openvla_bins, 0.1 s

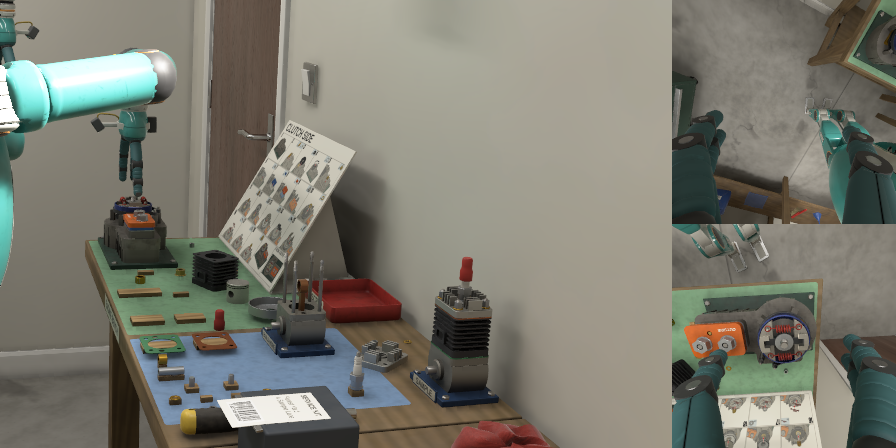R -415 -87 2059, -5 97 24, -32 -25 91, 126, tips 0 -73 146, 12 73 147, -12 73 147. L -714 -292 2152, -6 97 22, 63 21 -75, 126, tips 0 75 145, 12 -74 147, -12 -74 147. Base. Camera 544, 6 -97 -22

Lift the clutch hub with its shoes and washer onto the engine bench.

128 128 128 128 128 128 255 128 130 128 128 126 128 128 127 128 128 128 128 128 128 128 255 128 128 128 128 128 128 128 128 128 128 128 128
